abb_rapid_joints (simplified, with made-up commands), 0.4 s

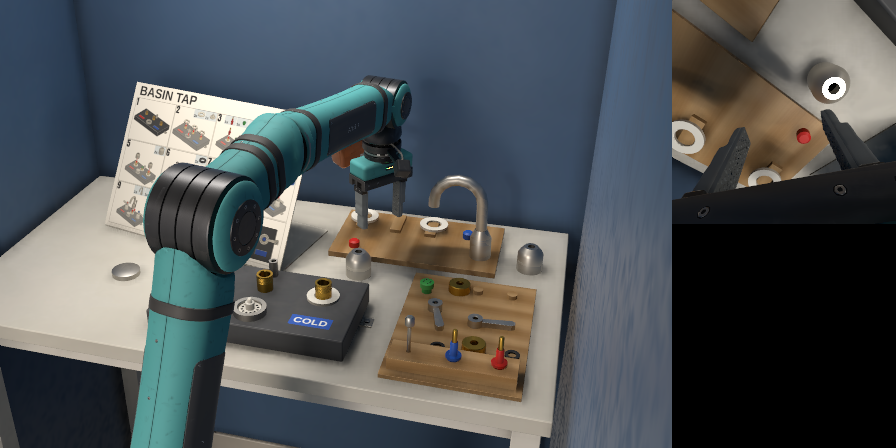R joints 8 16 82 0 81 -61, 813 -108 98, 0 0 -100, -80 60 0, 72. Camera -546 -460 837, 84 27 -47, 31 -95 0
MoveAbsJ [8.2,15.9,82.3,0.1,81.4,-61.4], v10, fine, tool0;
g_MoveTo 71.5;

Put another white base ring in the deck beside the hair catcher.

MoveAbsJ [4.5,24.5,71.9,0.1,83.5,-78.3], v200, fine, tool0;
